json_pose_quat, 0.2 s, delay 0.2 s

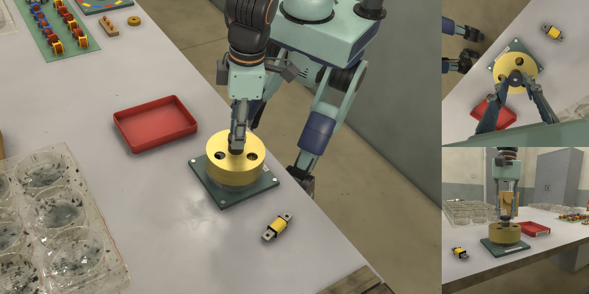R 510 111 132, 0 -1 -100, 79 62 0, 37. Base. Camera 1084 451 755, -59 -39 -71, -59 80 5
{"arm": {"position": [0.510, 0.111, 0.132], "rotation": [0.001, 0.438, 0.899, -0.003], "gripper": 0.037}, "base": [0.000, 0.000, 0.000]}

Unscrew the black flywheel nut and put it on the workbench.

{"arm": {"position": [0.509, 0.111, 0.132], "rotation": [-0.002, -0.019, 1.000, 0.000], "gripper": 0.025}}
